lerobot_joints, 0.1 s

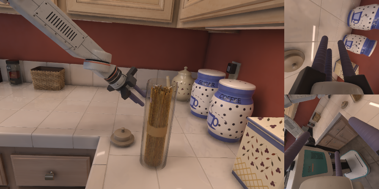R joints 156 69 45 127 8 -52 132, 432 -71 288, 1 94 -34, 100 -3 -5, 116. L joints 161 17 -26 107 95 2 173, 661 580 134, 66 34 -67, 55 39 74, 33. Torso joints 677. Camera 603 -97 402, 9 94 -34, 99 -6 8
{"right_j1.pos": 155.5, "right_j2.pos": 69.5, "right_j3.pos": 44.7, "right_j4.pos": 127.5, "right_j5.pos": 7.8, "right_j6.pos": -51.9, "right_j7.pos": 132.5, "right_grip.pos": 100, "left_j1.pos": 161.0, "left_j2.pos": 17.4, "left_j3.pos": -25.7, "left_j4.pos": 106.9, "left_j5.pos": 94.7, "left_j6.pos": 2.2, "left_j7.pos": 173.2, "left_grip.pos": 29, "t1.pos": 677.4}

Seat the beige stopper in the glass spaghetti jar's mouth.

{"right_j1.pos": 155.5, "right_j2.pos": 69.4, "right_j3.pos": 44.7, "right_j4.pos": 127.4, "right_j5.pos": 7.9, "right_j6.pos": -52.0, "right_j7.pos": 132.4, "right_grip.pos": 100, "left_j1.pos": 163.9, "left_j2.pos": 25.2, "left_j3.pos": -21.0, "left_j4.pos": 105.8, "left_j5.pos": 94.1, "left_j6.pos": 9.9, "left_j7.pos": 165.3, "left_grip.pos": 29, "t1.pos": 677.0}
